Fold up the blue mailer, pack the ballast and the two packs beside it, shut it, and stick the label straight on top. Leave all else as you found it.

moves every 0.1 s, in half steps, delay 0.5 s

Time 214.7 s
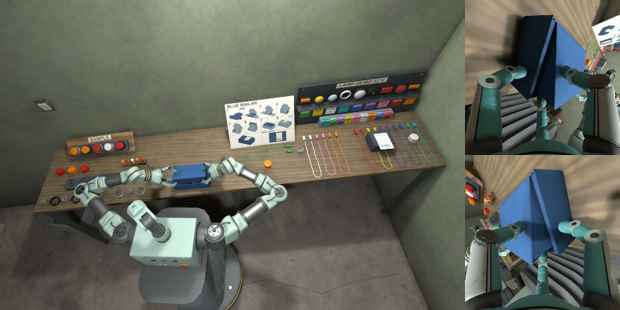C557 R425828427432571518541557428061t500461647i533519647m468520647e522804380 L375828425566571525533443575061t500540647i533481646m469480646e270794391

R499500493487500500500t500500499m497500500 L501500492487500500500m496502500
R500500490477498500500e495500509 L500500490476500499500i502499500e505494506
R497500490470498498500m498500499e485494523 L501500489470500498500m498502500
R498498491466498499500 L501500489466500499500
R498502491459500497500m499500500 L501504489460500498500
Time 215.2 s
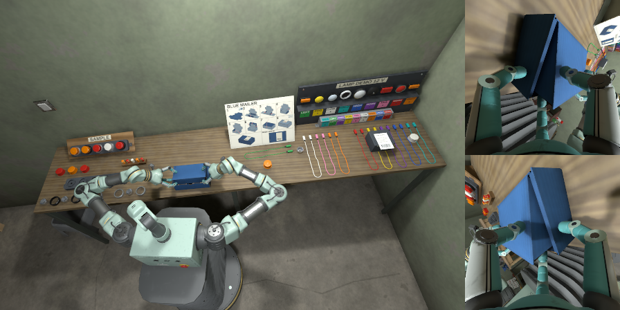C557 R425828427432572518541556428061t500460647i533519647m467520647e522804380 L375828424566571524534444575061t500540646i533481646m468480647e270794391

R498506491455500498500m500500501 L500506490455500498500m500499499
R498512491459500497500 L501512492458500498500m501498500
R499516493468500498500 L502516493466500499500
R501516494 L501516494
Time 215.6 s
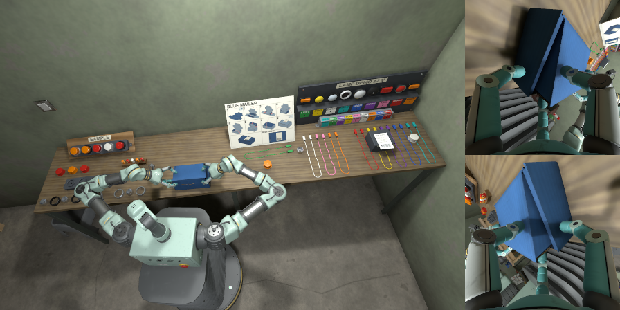C557 R425828426432573508541547422066t500459646i535521647m465520646e520803382 L376828423566573515533453582066t500541647i535480646m464481647e271794392

R501512494t500501501 L501514494490500500500
R500510497497500500500 L500510497
R500512497 L500512497
Lt500497499
